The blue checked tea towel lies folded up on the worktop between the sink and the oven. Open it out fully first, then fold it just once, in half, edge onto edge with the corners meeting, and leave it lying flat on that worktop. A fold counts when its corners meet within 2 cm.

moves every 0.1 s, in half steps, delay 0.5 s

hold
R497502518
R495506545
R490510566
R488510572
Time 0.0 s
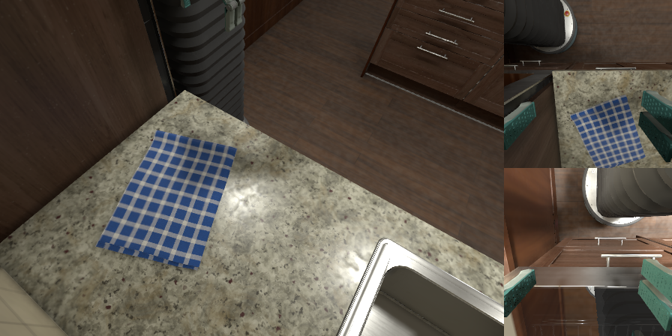C558 R361659490500600500582500443120e393619538 L474588404500600500582500443120e521505431

R492508553
R496504524
R499500504
hold
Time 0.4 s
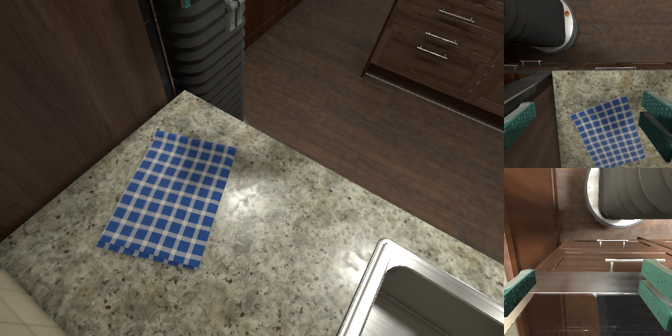C558 R360660498500600500582500443120e390618548 L474588403500600500582500443120e521505431

hold
hold
L499498502
L499494492496502502500
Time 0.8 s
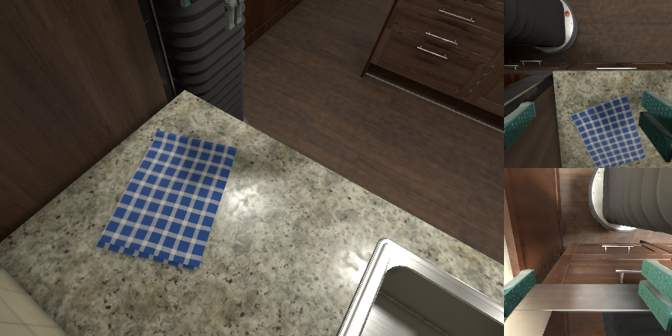C558 R359661505500600500582500443120e387616557 L474588404500600500582500443120e521505431

L497486466489504509500
L499474431481506516500
R501500498 L505458399471510521500
L518444373460510526500
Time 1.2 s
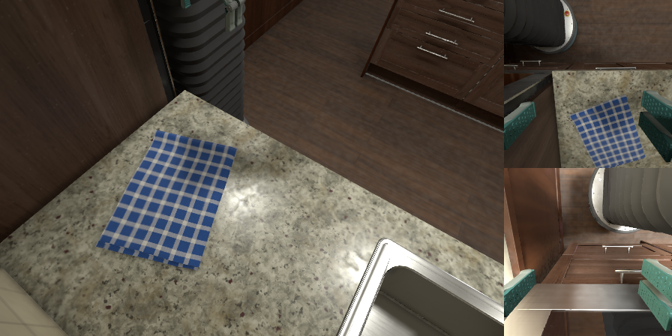C558 R359661505500600500582500443120e387616557 L474588403500600500582500443120e521504431

L534434358453510528500
L553434351450506526500
L571444352450502523500
L581466356455500520500
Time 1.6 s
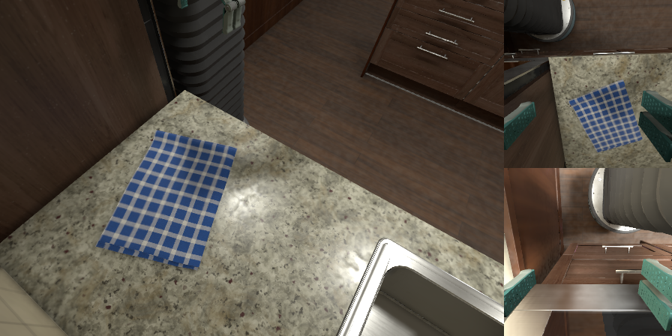C558 R359661505500600500582500443120e387616557 L474583391489599488579501439120e527510432

L574502369463500515500e481630465
L553538386472500509500
L513570402483506507500
L467590421493514503500
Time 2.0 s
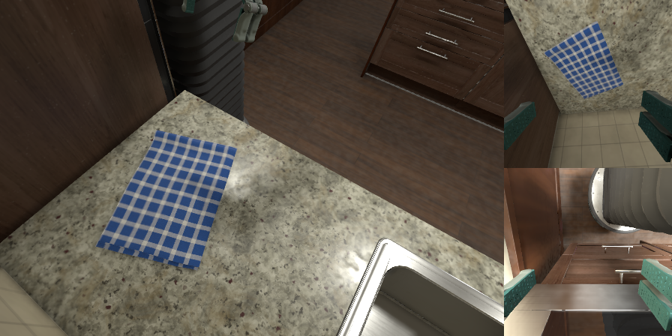C558 R359661505500600500582500443120e387616557 L485569360468585458576496435120e537533432

L418594443498524499500
L380586465501532498500
L361570486502536497500
L360550502502538494500
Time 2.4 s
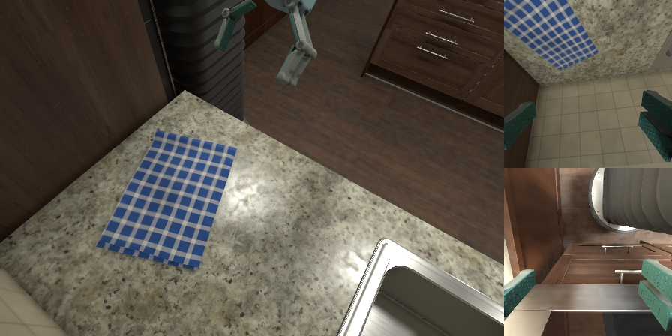C558 R359661505500600500582500443120e387616557 L496576337457572445573493432120e528559423

L372532513502536494500
L395518517501532496500
L431508515500522497500
L464502509
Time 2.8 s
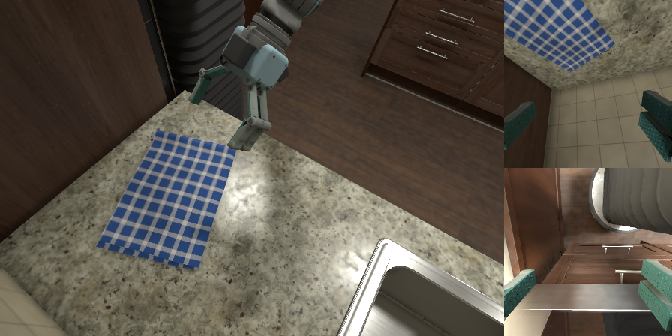C558 R359661505500600500582500443120e387616557 L474594328444572458555495417120e504567411

L491500503500502500500
hold
hold
hold
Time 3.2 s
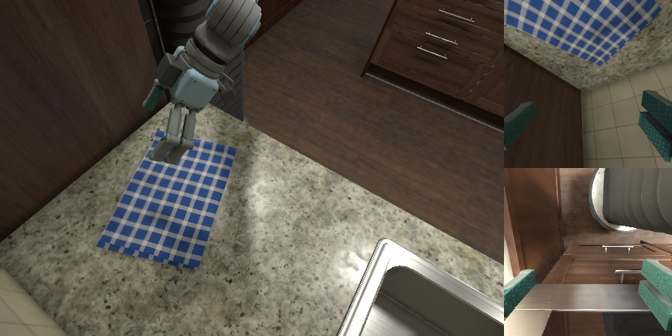C558 R359661505500600500582500443120e387616557 L452599331439574473534494406120e489565406

R499502502 L498502499
R499510502e500510500 L500508500e500510500
R500520500e500522500 L500520500e500522500
R500532500e500536500 L500532500e500536500
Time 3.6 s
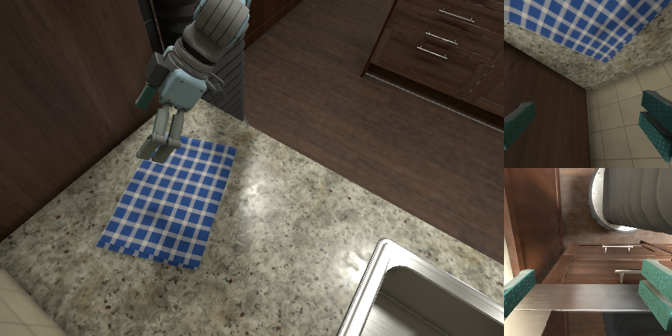C558 R359661505500600500582500443120e387616557 L451599331439574473533494406120e488566406

R500540500e500542500 L500540500e500542500
R500550500e503544500 L500550500e502548501
R500548500e503544500 L500548500e500546500
R500546500e503544500 L500548500e500546500
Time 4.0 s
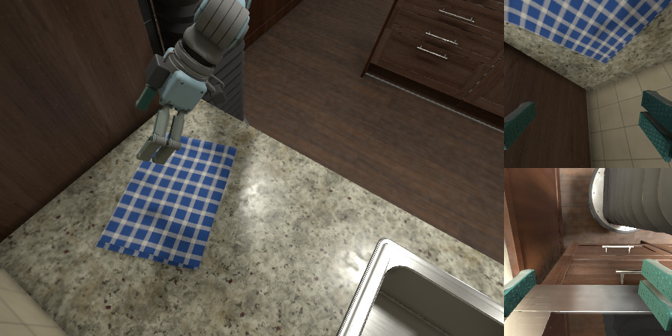C558 R359664505500600500582500443120e387618557 L451601331439574473533494406120e488567406

R500544500e500544500 L500544500e500544500
R500542500e500544500 L500542500e500544500
R500542500e500544500 L500540500e500544500
R500542500e500544500 L500542500e500544500
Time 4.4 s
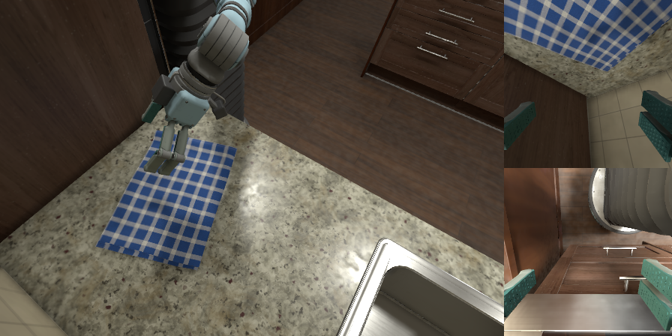C558 R359674505500600500582500443120e387627557 L451611331439574473533494406120e488577406

R500544500e500544500 L500542500e500544500
R500542500e500544500 L500544500e500544500
R500540500e500542500 L500540500e500544500
R500544500e500542500 L500544500e502544501
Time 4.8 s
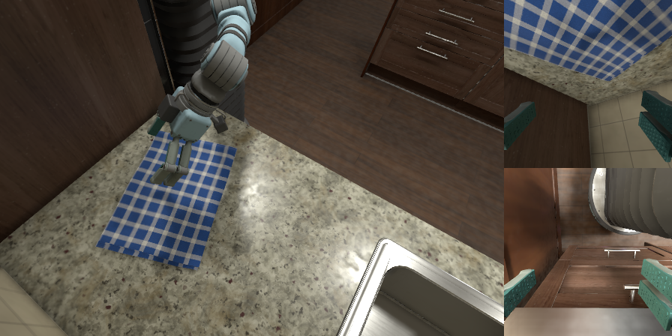C558 R359685505500600500582500443120e387636557 L451622331439574473534494406120e488586406

R500542500e500542500 L502542501e502544501
R502540501e500542500 L499540502e500542500
R500540500e500542500 L500540500e500542500
R500542500e500542500 L500542500e500542500
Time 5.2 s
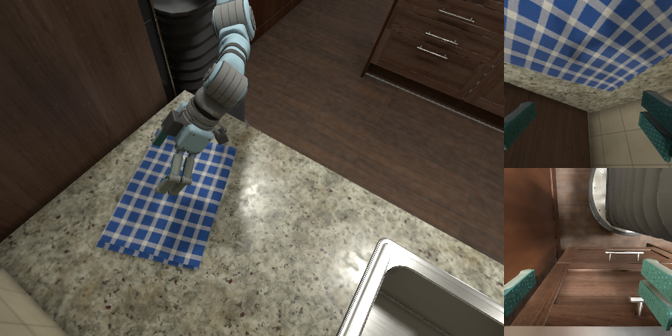C558 R359693505500600500582500443120e387646557 L451630331439574473534494406120e488596406

R500538500e498542499 L500536500e500540500
R500526500e496540499 L500526500e501536498
R499516502e496526499 L500514500e501522498
hold
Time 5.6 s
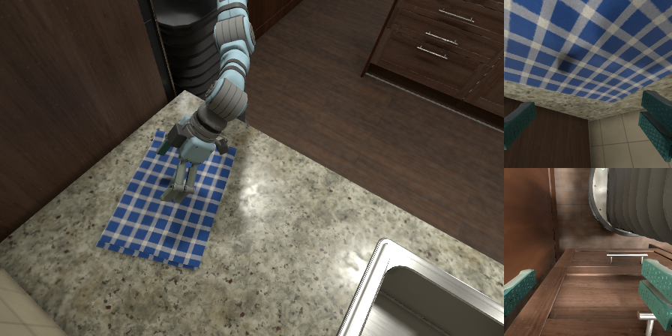C558 R359702505500600500582500443120e387655557 L451640331439574473533494406120e488605406

hold
hold
hold
hold
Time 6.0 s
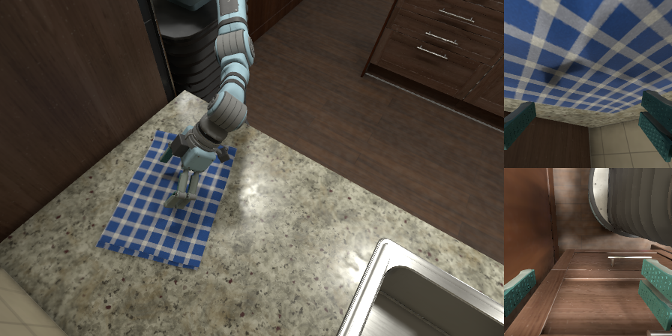C558 R359708505500600500582500443120e387663557 L451646331439574473534494406120e488612406

R500500500 L500520503
L500536503
L500528500
hold
hold
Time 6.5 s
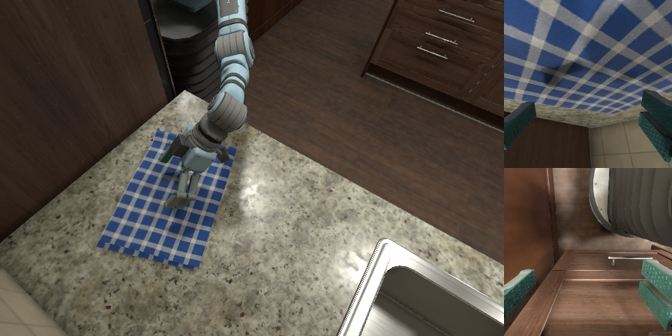C558 R359708505500600500582500443120e387663557 L451645331439574473534494406120e488612406

hold
L502502501
L500506500
L500510500
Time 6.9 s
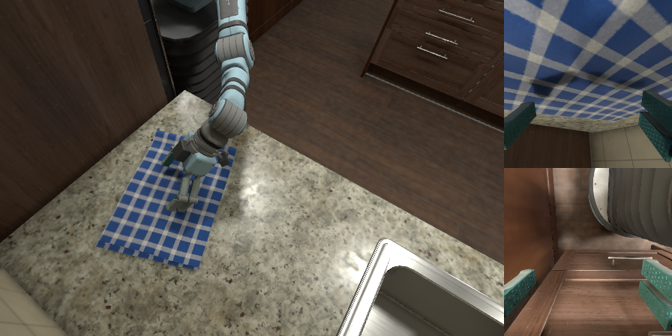C558 R359708505500600500582500443120e386663557 L451650331438574473533494406120e488614407

L500512500
L500510500498502499500
L499510502
L499510502500500500500
L500510500
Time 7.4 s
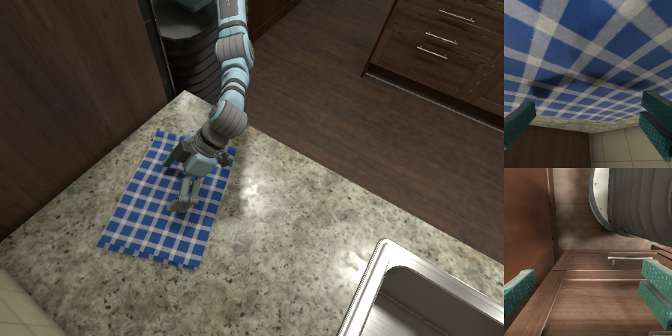C558 R359708505500600500582500443120e386663557 L451651331439574473533494406120e488614407

L500500500500500500500
hold
hold
hold
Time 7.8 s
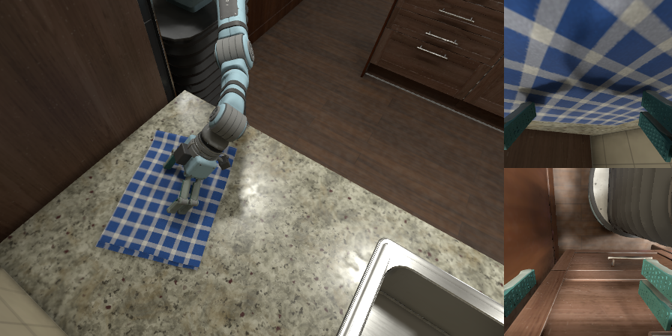C558 R359708505500600500582500443120e386663557 L451653331439574473533493406120e487615407

hold
hold
L500502497
L504504498501496498500
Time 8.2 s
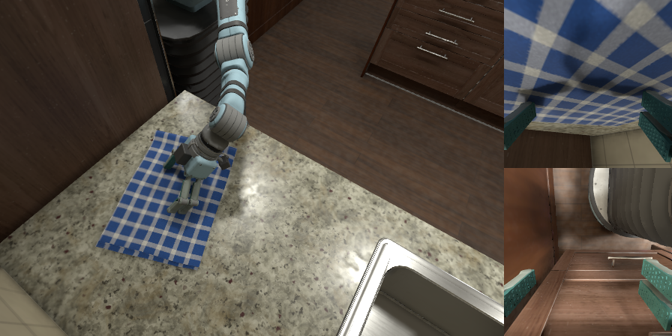C558 R359708505500600500582500443120e386663557 L451653331439574473533493406120e487615407

L527506504505486493500
L549506510506474487500
L562504512506468487500
L565504511506470492500
L566504507506470492500
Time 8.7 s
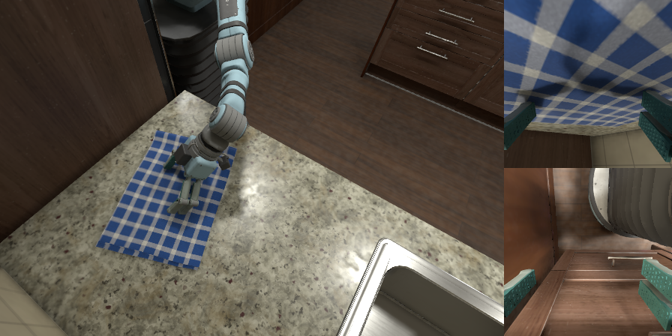C558 R359708505500600500582500443120e386663557 L451654331439574473533493406120e487614407

L565504504506470492500
L565504501507470493500
L569504499507468493500
L569504495503468495500
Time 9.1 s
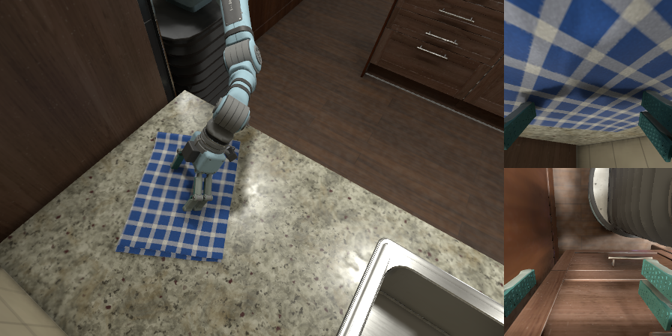C558 R359708505500600500582500443120e386663557 L463654333452580465552494415120e497622412

L572504494501468498500
L572504492501470498500
L574502488501468498500
L574504485501468498500
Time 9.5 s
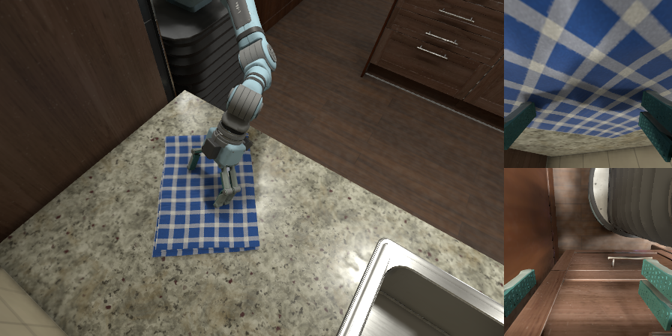C558 R359708505500600500582500443120e386663557 L476654334464584459570495429120e505623414

L573502483498468499500
L571502482496470499500
L575502479492468501500
L575502477490468500500
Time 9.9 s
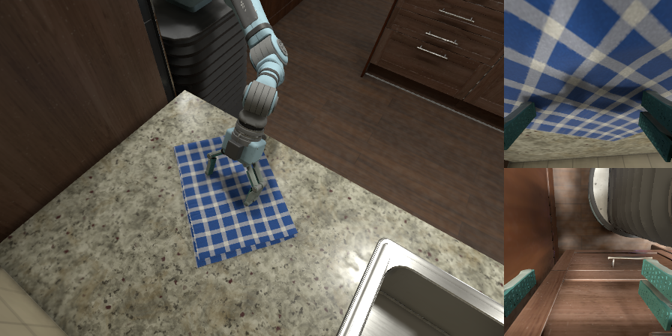C558 R359708505500600500582500443120e386663557 L489654333474585454583495444120e512621417

L576502475490468500500
L577502471490468500500
L576502468488468499500
L576500465485468497500
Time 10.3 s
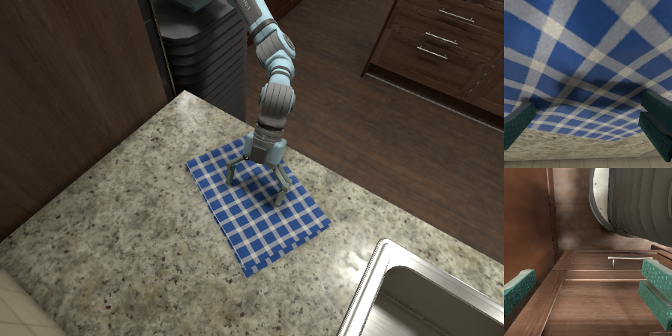C558 R359708505500600500582500443120e386663557 L504654329484584448593495464120e516618418

L573494465483470496500
L548464477492478490500
L517430493504486483500
L504418515513490482500
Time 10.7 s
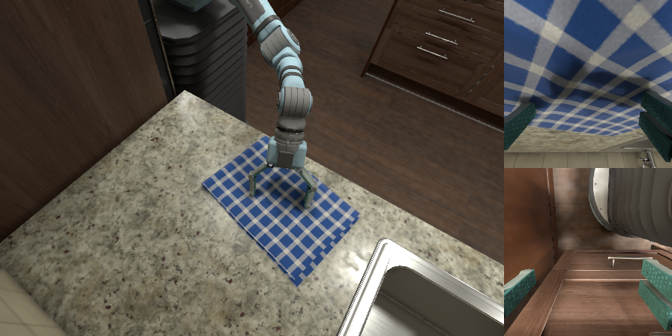C558 R359708505500600500582500443120e386663557 L520654324496580440599495486120e517616417

L505422538518490481500
L512434557523492482500
L516448565524492483500
L518452571526492484500
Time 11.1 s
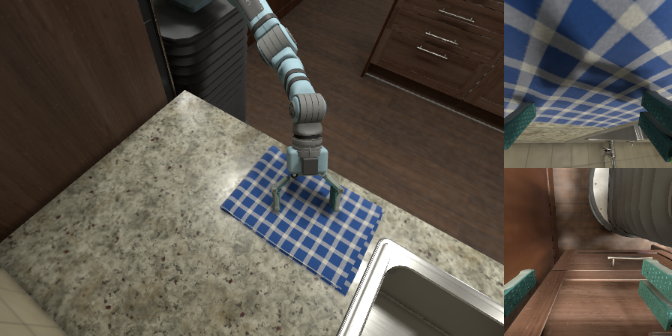C558 R359708505500600500582500443120e386663557 L532649319510576436599491504120e513612414

L517452573524492487500
L517452577520494489500
L516456575516496491500
L513472548511498495500
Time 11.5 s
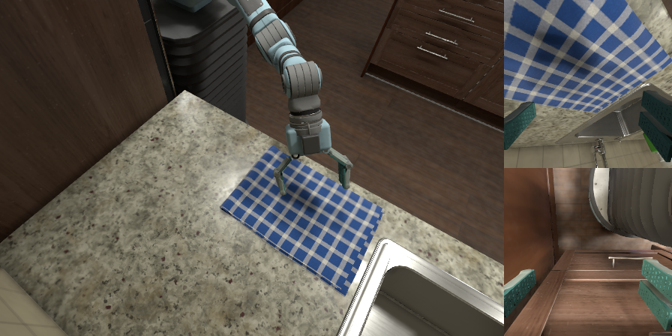C558 R359708505500600500582500443120e387663557 L533634327524582447597477508120e515609414

L506490519
hold
hold
hold
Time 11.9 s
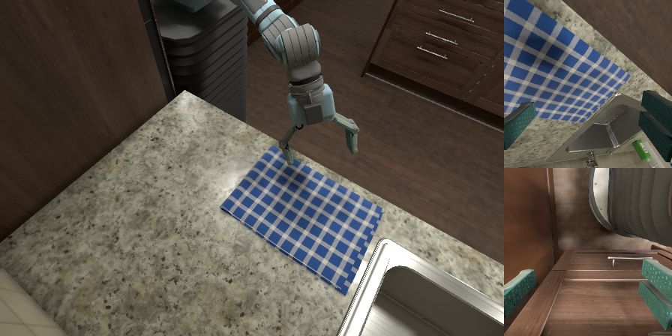C558 R359708505500600500582500443120e387663557 L537624343534585460594466509120e522606417

hold
hold
L499498502
hold
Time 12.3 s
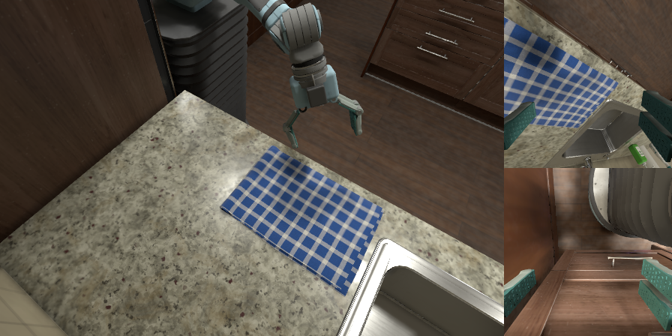C558 R359708505500600500582500443120e386663557 L538622347535586463593465508120e522605418

hold
hold
L506502495505514493460
L512506489512526486460
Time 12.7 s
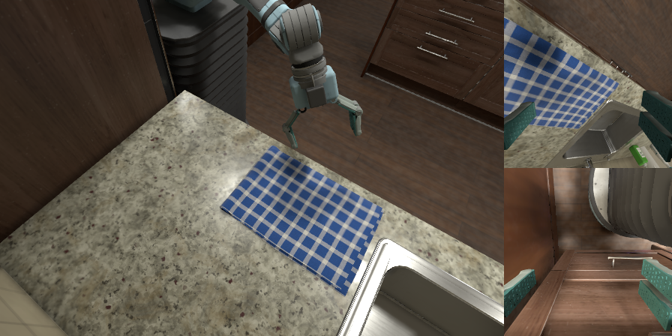C558 R359708505500600500582500443120e386663557 L538621347535586463593465508120e522605418

L514508488514532483460
L512508486511532481460
L512508486508530481460
L515506486509530480469
L514506488510530478500
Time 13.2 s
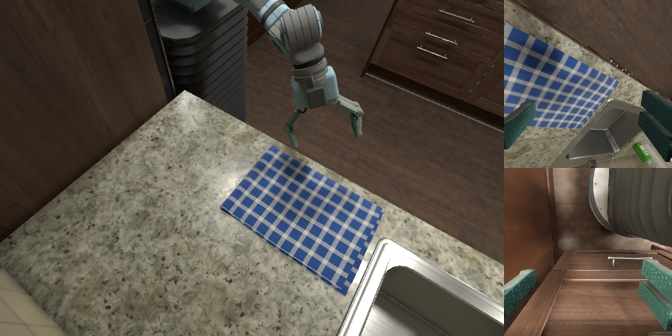C558 R359708505500600500582500443120e386663557 L539622346536586464592461498109e521605417

L512506486509530477500
L512508486507528476500
L512508489507528476500
L512508489509528477500
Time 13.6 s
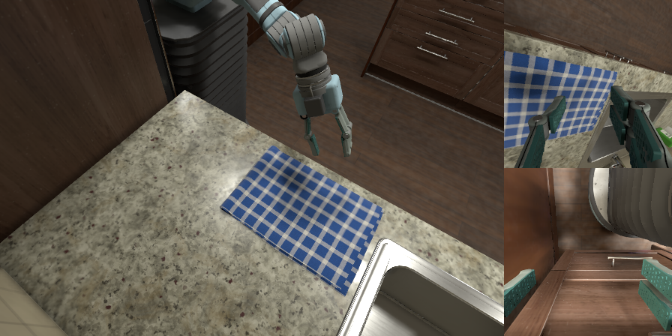C558 R359708505500600500582500443120e386663557 L543624342539584462581449471040e520606417

L514506488510528478500
L512506486512528476500
L512508486513528478500
L514508488514528480500
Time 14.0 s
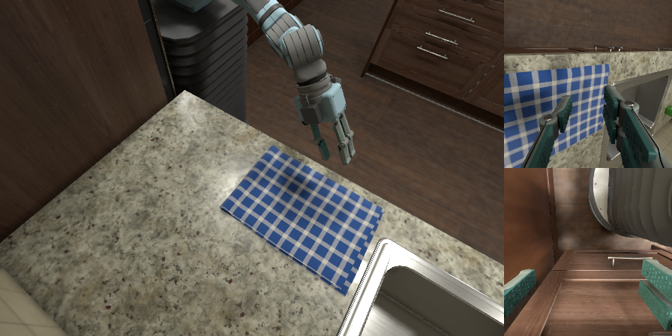C558 R359708505500600500582500443120e386663557 L545626340545579459565439454040e521608417

L515506486514528480500
L515506486514528480500
L514506488515528481500
L512508486514530483500
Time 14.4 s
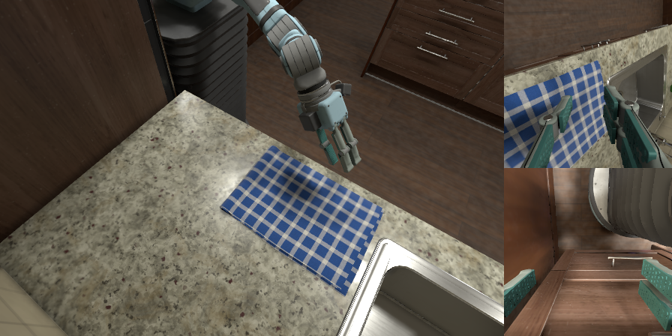C558 R359708505500600500582500443120e386663557 L548627337548576456543436437040e521609417

L513508485513532485500
L515506486511532484500
L516506487510532482500
L516508487508530481500
